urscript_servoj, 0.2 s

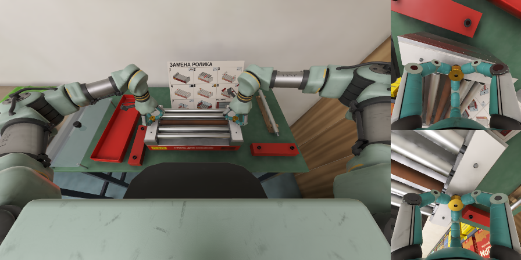R joints 90 39 -107 102 -120 88 -48, 492 -198 133, 0 0 -100, -5 -100 0, 22, tips 0 -19 131, 16 10 131, -17 9 131. L joints 74 42 -83 102 -136 107 72, 492 212 134, 0 0 -100, 69 72 0, 22, tips 0 20 132, 16 -9 132, -16 -11 132. Torso joints 437. Base. Head 0 57. Camera 97 0 659, 54 0 -84, 0 -100 0
servoj([1.5689, 0.6771, -1.8641, 1.7838, -2.0882, 1.5294, -0.8464]) # right
rq_move(215) # right
set_thumb([0.000, -0.019, 0.131]) # right
set_index([0.016, 0.010, 0.131]) # right
set_middle([-0.017, 0.009, 0.131]) # right
servoj([1.2968, 0.7297, -1.4569, 1.7822, -2.3819, 1.8703, 1.2546]) # left
rq_move(215) # left
set_thumb([0.000, 0.020, 0.132]) # left
set_index([0.016, -0.009, 0.132]) # left
set_middle([-0.016, -0.011, 0.132]) # left
set_torso([0.437])
set_base([0.000, 0.000, 0.0000])
set_head([-0.0007, 0.9995])

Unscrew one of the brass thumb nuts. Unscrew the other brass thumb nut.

servoj([1.6286, 0.6614, -1.9532, 1.7853, -2.0243, 1.4509, -1.4923]) # right
rq_move(242) # right
set_thumb([0.000, -0.014, 0.128]) # right
set_index([0.006, 0.004, 0.125]) # right
set_middle([-0.007, 0.004, 0.125]) # right
servoj([1.2150, 0.7192, -1.3328, 1.7824, -2.4844, 1.9815, 1.8597]) # left
rq_move(242) # left
set_thumb([0.000, 0.012, 0.127]) # left
set_index([0.005, -0.003, 0.124]) # left
set_middle([-0.005, -0.003, 0.125]) # left
set_base([0.000, 0.000, -0.0001])
set_head([-0.0018, 0.9985])
